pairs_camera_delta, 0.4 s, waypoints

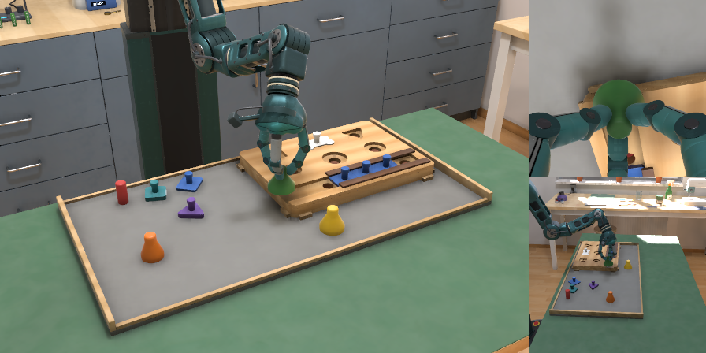R 33 -14 1217, 2 87 50, 24 -49 84, 15, tips 0 -15 152, 15 9 152, -14 8 152. Base. Camera 699, -2 -86 -50

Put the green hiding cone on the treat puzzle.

position x=+94 y=-64 z=+97 rotation rx=+0.4 ry=+2.6 rz=+1.1 grip=-15 thumb thumb_x=+0 thumb_y=+16 thumb_z=-8 index index_x=-20 index_y=-11 index_z=-12 middle middle_x=+20 middle_y=-11 middle_z=-13 | base forward=+0 left=+0 turn_left=+0.0
